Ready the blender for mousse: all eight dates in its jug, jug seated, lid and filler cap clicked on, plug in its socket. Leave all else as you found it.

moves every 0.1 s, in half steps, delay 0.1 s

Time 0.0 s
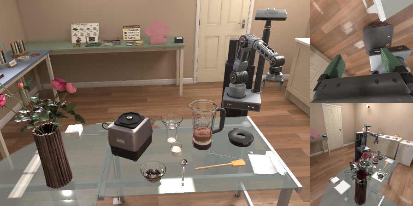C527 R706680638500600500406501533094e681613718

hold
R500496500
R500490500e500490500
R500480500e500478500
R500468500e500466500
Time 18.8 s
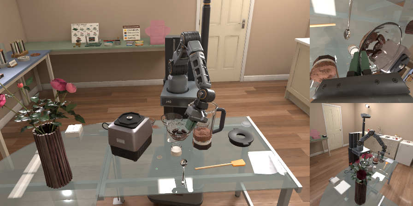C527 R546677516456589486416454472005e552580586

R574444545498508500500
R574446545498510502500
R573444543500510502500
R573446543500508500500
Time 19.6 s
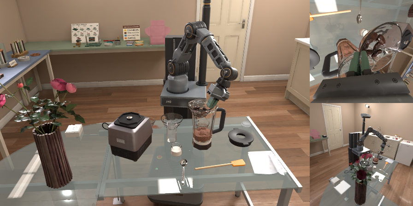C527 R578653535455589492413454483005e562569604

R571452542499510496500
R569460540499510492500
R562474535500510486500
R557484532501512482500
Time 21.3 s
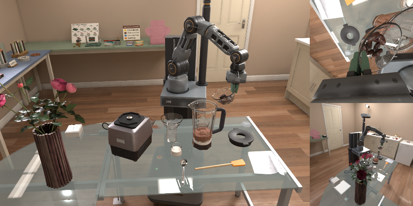C527 R612645555498600500400498506005e562564616

R496496501500500498500
R494492501501500492500
R486486500499500482500
R480482501498500474500
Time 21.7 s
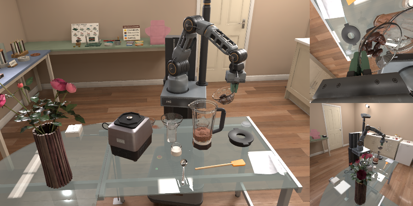C527 R611644555502600500400502506005e561563616

R474478502497500468500
R470478503498500464500
R468478503498500464500
R466480503498500464500
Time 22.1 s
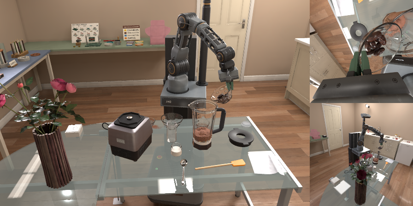C527 R606640555526596498404526506005e553560622

R466482503499500466500
R468484503499502468500
R472486500497502470500
R472486502497500470500
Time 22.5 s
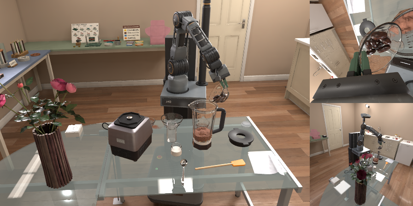C527 R599637556550587497413550506005e546558628

R472488502498500472500
R472490502498500474500
R474492502498500474500
R474494502498500474500
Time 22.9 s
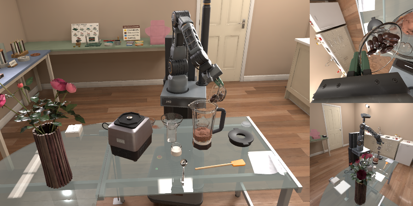C527 R593634556568573495427568505005e543557631

R472494502500500474500
R470494503500500474500
R468494503500500472500
R468494503497500470500
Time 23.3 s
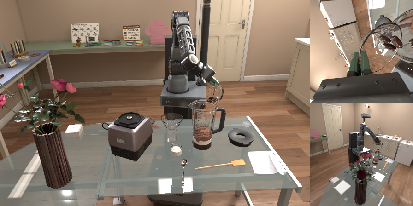C527 R587633556579561495440580504005e542557630

R468494503497500470500
R468494503497500470500
R468498503499500470500
R466500501499500470500
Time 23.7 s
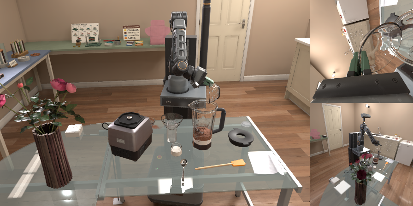C527 R580632557591542494458591502005e540558627

R466500501497500470500
R468502503497500470500
R470504505498500472500
R474504502498500476500
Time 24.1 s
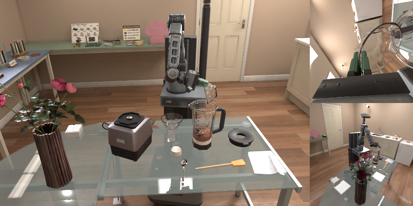C527 R573633557597522494478598501005e537560619

R482502501500500484500
R488500502500500490500
R494500501501500494500
R498500500499500496500
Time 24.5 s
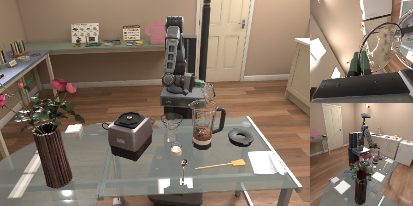C527 R570633558599511493489599501005e534562613

hold
hold
hold
hold
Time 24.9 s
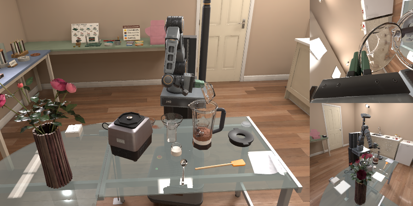C527 R570634558599510493490599500005e534562612

hold
hold
hold
hold
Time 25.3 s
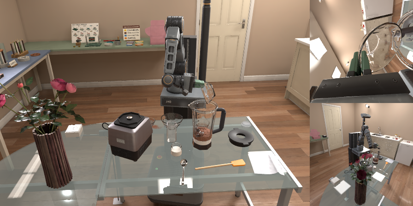C527 R570634558599510493490599500005e534562612

hold
hold
hold
hold
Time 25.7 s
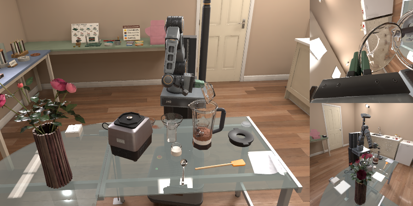C527 R570634558599510493490599500005e534562612

hold
R493496495500498502500
R486492488499498508500
R477486479496498517500
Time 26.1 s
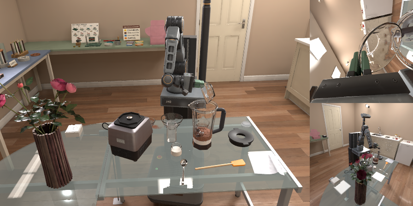C527 R569633557599512494488599501005e533562612

R467482473495496523500
R458478464494494529500
R451480457493494533500
R449484455491494536500
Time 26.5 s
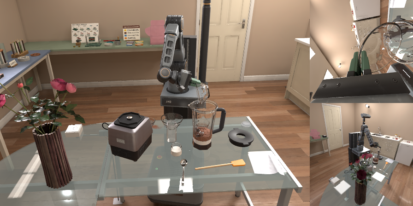C527 R561630551595530497470595497005e533562615

R451492455491494536500
R453504455492494538500
R453514455494494537500
R457522458493494535500
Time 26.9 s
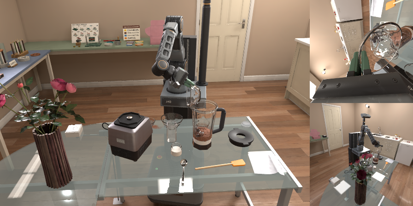C527 R551629541584554498446583489005e532562614

R459530458493494533500
R461542459493492533500
R459552458494492537500
R459558458492494538500
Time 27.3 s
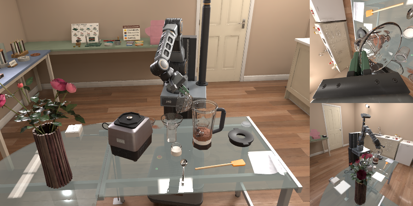C527 R542636532568574499427566483005e531565608

R461562457492494538500
R461568457492494538500
R461570457494494537500
R463572459494494537500
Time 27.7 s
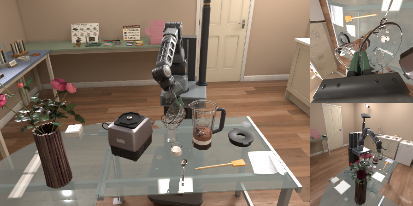C527 R534650523545589497413543476005e530569600

R466570461493492535500
R465576459491492536500
R463580459492494538500
R465586459492494538500
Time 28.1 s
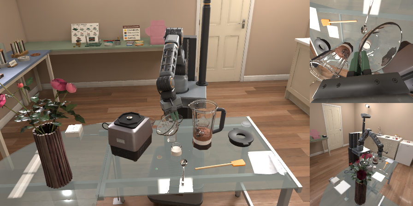C527 R526665514521598494406518470005e531575592

R465586457492494538500
R465590457492492540500
R465592457492492540500
R467590458494494537500
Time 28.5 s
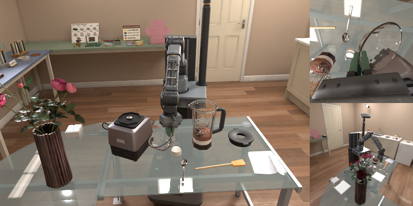C527 R519683505494599489407490466005e532584581

R470588460493494535500
R470588462493494533500
R472590464493494533500
R477592471494494527500
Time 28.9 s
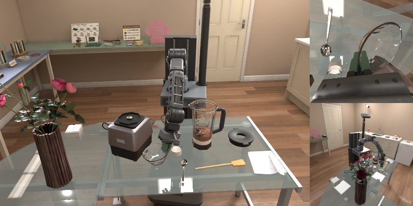C527 R512702497470594484413466463005e533599571

R485588480495496521500
R493576491
R497562496
R500544500500500502500
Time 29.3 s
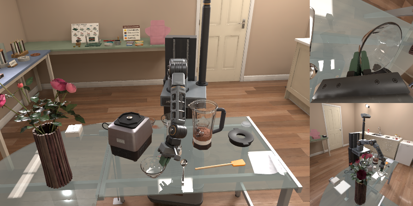C527 R509719493459589481419455462005e534616565

R500528502
R502516502
R500508502
hold
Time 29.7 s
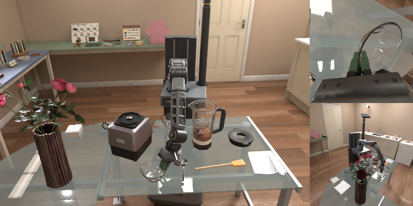C527 R509725493459589481419455462005e535622563

hold
R500500500500500500500
hold
hold
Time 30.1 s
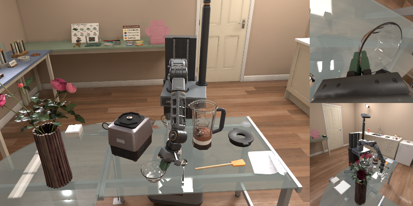C527 R509725493458589480420454462005e535622563

hold
hold
R500500500500500500529
hold
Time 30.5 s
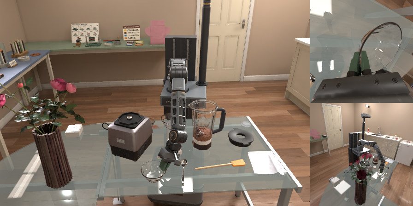C527 R509725493458589480420454462005e535622563

hold
hold
hold
hold
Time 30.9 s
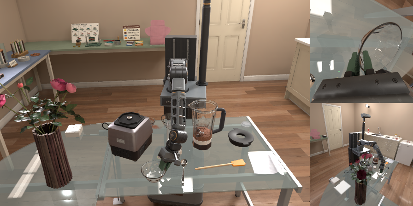C527 R509725493458589480420454462018e535622563

hold
hold
hold
hold
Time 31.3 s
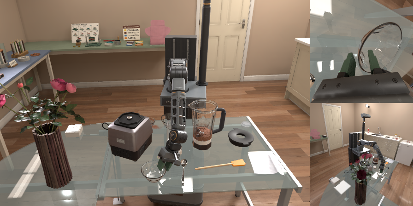C527 R509725493458589480420454462034e535622563

hold
hold
hold
hold
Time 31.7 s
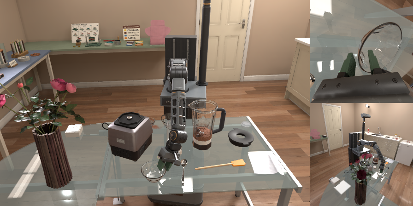C527 R509725493458589480420454462034e535622563

hold
hold
hold
hold
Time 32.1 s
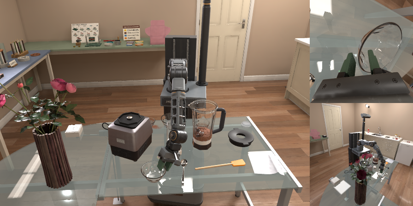C527 R509725493458589480420454462034e535622563

hold
hold
hold
hold
